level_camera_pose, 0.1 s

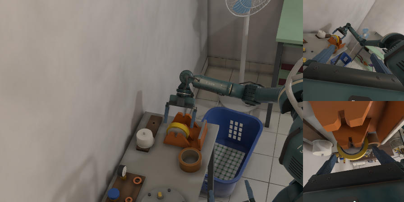R 2 1299 1205, -23 71 -67, 96 3 -29, 110. L 152 1116 725, -2 7 100, 94 -32 5, 110. Base. Camera 1408, -6 69 72, 100 9 0
R501825551477571433596503471110 L538779431498507600594468505110 B500500500

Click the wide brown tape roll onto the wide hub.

R502819552478576439597512480110
